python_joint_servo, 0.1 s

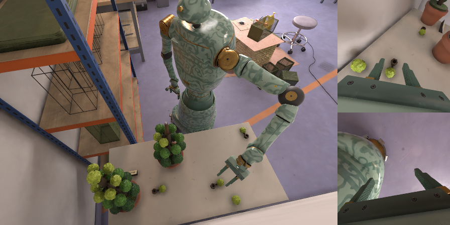R joints 2 25 -81 42 -15 -20 -73, 27 -284 341, 0 1 -100, -1 -100 -1, 110. L joints 58 96 -90 92 15 10 -114, 453 586 792, 75 -8 -66, -11 -99 0, 50. Torso joints 247. Base. Camera 760 583 1715, -33 -45 -83, -76 65 -5
right.servo_j([0.038, 0.428, -1.417, 0.738, -0.265, -0.342, -1.279])
right.gripper.move(0.110)
left.servo_j([1.014, 1.675, -1.573, 1.611, 0.267, 0.180, -1.998])
left.gripper.move(0.050)
torso.move(0.247)
base.move(0.000, 0.000, 0.000)

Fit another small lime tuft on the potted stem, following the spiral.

right.servo_j([0.039, 0.428, -1.418, 0.739, -0.263, -0.343, -1.280])
left.servo_j([0.844, 1.698, -1.377, 1.734, 0.227, -0.063, -1.725])
